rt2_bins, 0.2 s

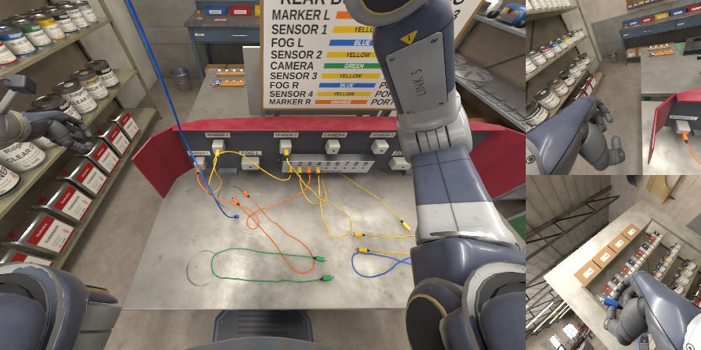R 304 128 1515, -52 84 18, 84 46 29, 3, tips 19 34 106, 19 58 108, 6 45 62, -10 43 55, -22 42 50. L 472 448 1104, 19 -33 -93, -87 -50 0, 15, tips 18 -26 106, 17 -69 107, 6 -44 74, -10 -41 66, -22 -40 59. Base. Head 0 52. Camera 108 3 1436, 61 0 -79, 0 -100 0

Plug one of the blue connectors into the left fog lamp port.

0 113 107 102 104 127 122 255 128 131 126 128 126 126 128 128 128 128 128 128 128 128 128 128 128 128 128 128 128 215 128 128 128 128 128 128 128 128 128 128 128 128 128 128 128 128 128 128 128 128
